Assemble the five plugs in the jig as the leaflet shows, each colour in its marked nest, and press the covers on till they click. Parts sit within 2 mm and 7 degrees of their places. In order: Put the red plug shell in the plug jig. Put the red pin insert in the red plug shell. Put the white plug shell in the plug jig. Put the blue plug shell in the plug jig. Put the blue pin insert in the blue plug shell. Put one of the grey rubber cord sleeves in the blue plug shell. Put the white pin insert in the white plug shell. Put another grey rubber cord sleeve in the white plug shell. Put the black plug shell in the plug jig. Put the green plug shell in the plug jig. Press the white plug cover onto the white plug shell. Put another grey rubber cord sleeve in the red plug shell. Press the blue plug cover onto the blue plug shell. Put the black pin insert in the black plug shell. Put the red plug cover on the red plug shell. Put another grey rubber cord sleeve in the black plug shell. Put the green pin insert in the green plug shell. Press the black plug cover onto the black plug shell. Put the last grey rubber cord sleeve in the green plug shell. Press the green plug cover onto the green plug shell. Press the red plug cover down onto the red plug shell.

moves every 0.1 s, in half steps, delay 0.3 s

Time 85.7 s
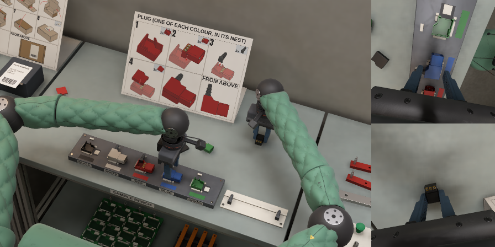C546 R581876597500600500407500538026e608823472 L506864551499600500461500408044e381819560

R470440495500510500500 L410476578499482499500
R444432491500520500500 L409490579500482500505
R414438483500530500500e474474523 L410498581500482500500e435514486
R389454477500538500500e470478524 L410500581500482500500e437512484
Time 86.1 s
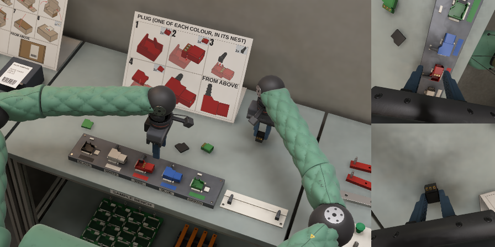C546 R580871596500600500408500539026e608820472 L494852563500600500470500405044e371813558

R377470474500540500500e467486532 L410502578501482501500e444516485
R372480475500540500500e463492536 L409504579501482501500e449520485
R372486475499540501500e458494538 L410504581501482501500e454514486
R374490474499540501500e457496539 L413502580500482500500
